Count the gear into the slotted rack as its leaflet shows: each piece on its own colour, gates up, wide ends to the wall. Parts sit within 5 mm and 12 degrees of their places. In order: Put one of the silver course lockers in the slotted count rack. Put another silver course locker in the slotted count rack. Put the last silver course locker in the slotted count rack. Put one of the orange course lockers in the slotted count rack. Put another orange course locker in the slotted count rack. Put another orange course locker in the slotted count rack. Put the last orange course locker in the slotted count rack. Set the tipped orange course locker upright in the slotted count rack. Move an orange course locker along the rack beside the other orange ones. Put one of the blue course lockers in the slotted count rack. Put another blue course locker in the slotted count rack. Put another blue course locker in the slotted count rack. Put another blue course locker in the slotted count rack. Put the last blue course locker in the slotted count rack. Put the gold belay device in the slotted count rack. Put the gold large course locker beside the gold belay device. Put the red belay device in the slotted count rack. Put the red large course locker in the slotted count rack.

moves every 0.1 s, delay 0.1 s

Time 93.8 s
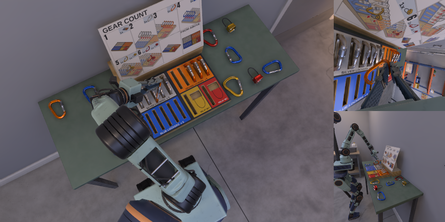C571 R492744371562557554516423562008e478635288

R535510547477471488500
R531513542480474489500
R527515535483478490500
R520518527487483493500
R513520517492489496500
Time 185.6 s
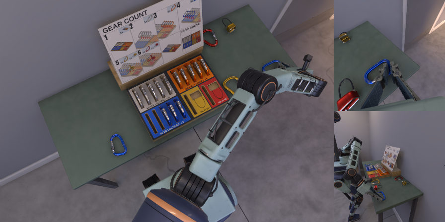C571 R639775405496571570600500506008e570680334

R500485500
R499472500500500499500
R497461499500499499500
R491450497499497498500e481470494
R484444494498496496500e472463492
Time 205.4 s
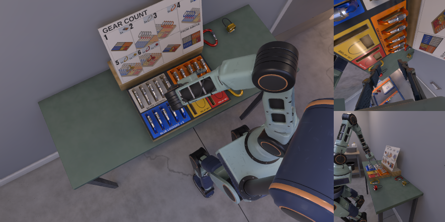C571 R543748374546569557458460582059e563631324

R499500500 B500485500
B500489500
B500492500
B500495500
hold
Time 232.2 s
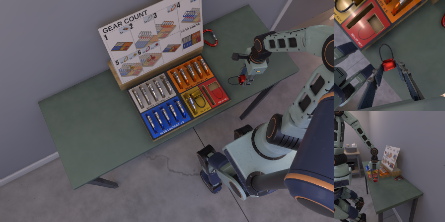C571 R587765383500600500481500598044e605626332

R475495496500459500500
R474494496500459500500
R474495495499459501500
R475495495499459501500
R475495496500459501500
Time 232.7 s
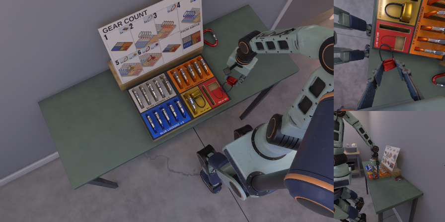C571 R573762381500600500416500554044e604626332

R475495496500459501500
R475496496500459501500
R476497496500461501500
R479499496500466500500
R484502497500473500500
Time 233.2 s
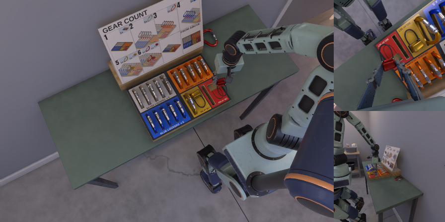C571 R560759378500600500402500480044e603627335

R489505498500483501500
R495507499500492501500
hold
R500501500
R500500500500500500500
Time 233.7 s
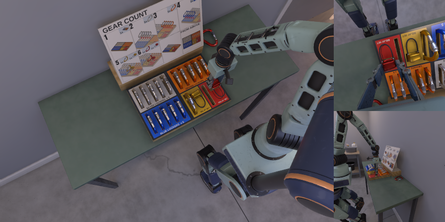C571 R555761377500600500412500453044e603629340

hold
R500501500
R499504501
R499508502499500499500
R500511503
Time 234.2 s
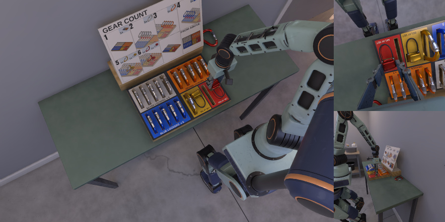C571 R554763378500600500412500453044e603629341

R500512502
R500510500
R500507499
R500504500
hold
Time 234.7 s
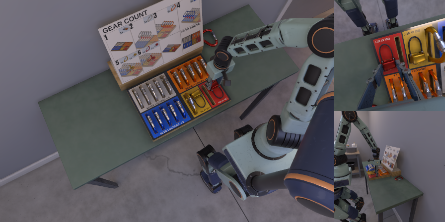C571 R554768378501600499412500453044e602632347

hold
R500500500500500500510
R500500500500500500507
hold
hold
R500497500
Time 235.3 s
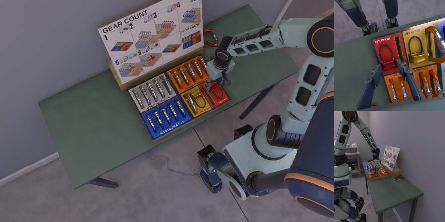C571 R554768378501600499412500453051e602632347

R500490500
R500482500
R500476500
R500475504500505500500
R500478510499512501500
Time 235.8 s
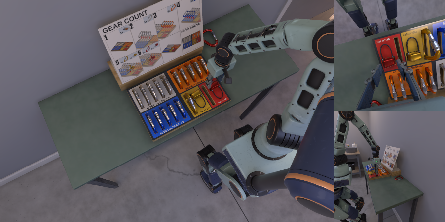C571 R554761378501600500412500453051e603629341

R499483518498522502476
R498488526497532502500
R498492531497539503500
R498495532497540503500
R498496532497541503500
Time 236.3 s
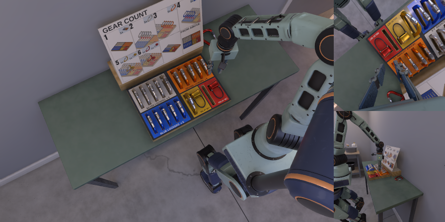C571 R554752389496600497400496499026e604629341

R498498533498541503500
R498499533498541503500e501508515
R498499532498541503500
R498500533498541503500
R497501532498540503500
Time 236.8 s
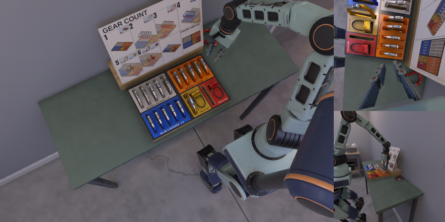C571 R553751407487599498429492570027e604633349

R498503532498540502500
R499504533498541502500
R498506532498541503500
R498508532498541503500
R498513531498539503500
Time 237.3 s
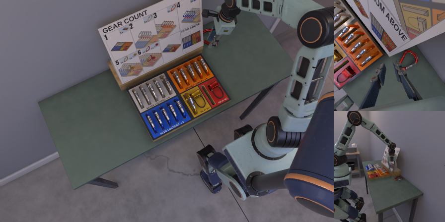C571 R552752425483598505499495600027e600638357

R499519530499537503500
R499524523499530502500
R499526514499519501500
R499523507500510501500
R500517503
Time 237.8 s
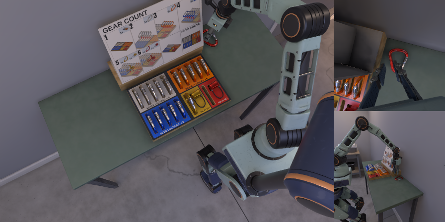C571 R551763439483598511555500583027e593645366

R501509500
hold
hold
R500500500
hold
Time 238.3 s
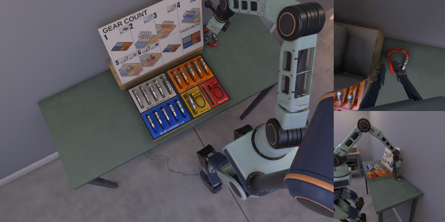C571 R551768440483598512558500582027e592647368

R500503500
R500506501
R499511502
R499515503
R500515502
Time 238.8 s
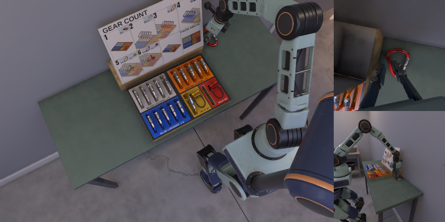C571 R551772440483598512558500582027e592648369

R500511501
R500506500
R500502500
hold
R500500499500500500473
hold
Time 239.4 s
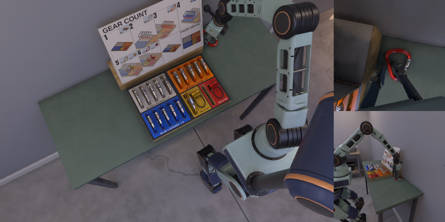C571 R551776441483598512558500582027e591651372

hold
hold
hold
hold
hold
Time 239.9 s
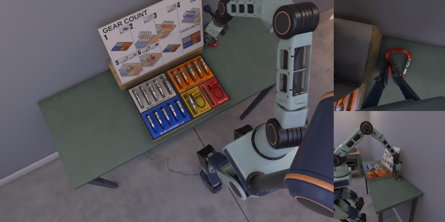C571 R551776440483598512558500582009e591651372

hold
R502498495
R506496489
R512492479
R516489470500501500500
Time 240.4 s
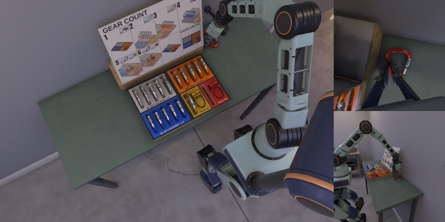C571 R552775438483598512558500582009e592649370

R517487465500502499500
R515487467499502499500
R510488475498504500500
R504490484498505500500
R497495494499506499500
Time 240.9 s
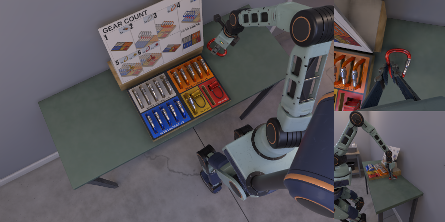C571 R560769422484598513561500579009e596638357

R492500502499506499500
R493503506499504500500
R496505506500502500500
R499504503
R499501502
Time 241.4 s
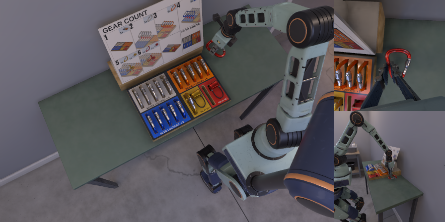C571 R557769422485598512568501574009e593638357

hold
hold
R500507500
R500513499
R500515499
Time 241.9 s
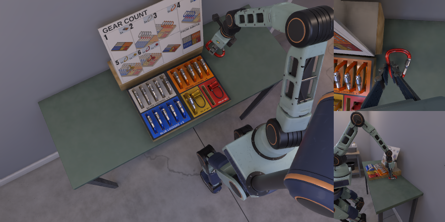C571 R557770422485598513568501574009e593639358

R500512500
R500507500
hold
hold
R500500500500500500511
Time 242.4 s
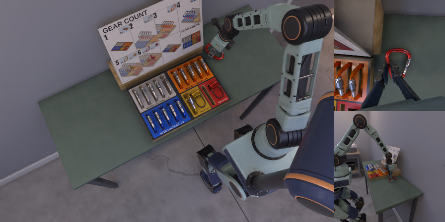C571 R557775422485598513568501574009e592641361

R500500500
hold
hold
R500499500
R500494500
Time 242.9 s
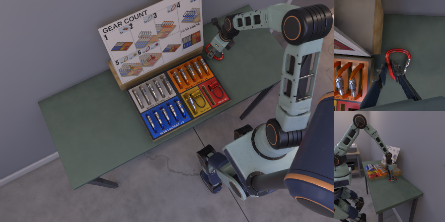C571 R557775422485598513568501574020e592641361

R500487500500500500506
R501481500500499500500
R501478502500497502500
R501481506501490506500
R502486511502481511500
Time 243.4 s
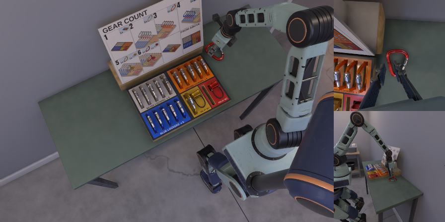C571 R557768422484598513566501575026e594638357

R503492515502473515500
R503495518502467518500
R503497519503465520500
R504499519503465521500
R504501519503466520500
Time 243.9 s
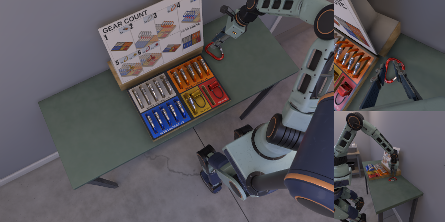C571 R559763430455589501519509598026e620648367

R504504517503468519500
R503509514503473516500
R503513511502479512500
R500513505501488507500
R500511501
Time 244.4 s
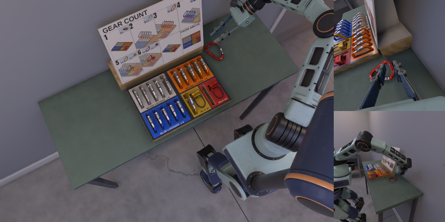C571 R561765439436572474463501593026e634677384

R500506500500499501500
R500502500
hold
hold
R499504500
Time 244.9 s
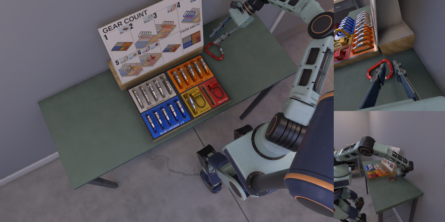C571 R561768439435570471458500591026e634681385

R498509500500501499500
R497513500
R498515499
R499513500
R500508500
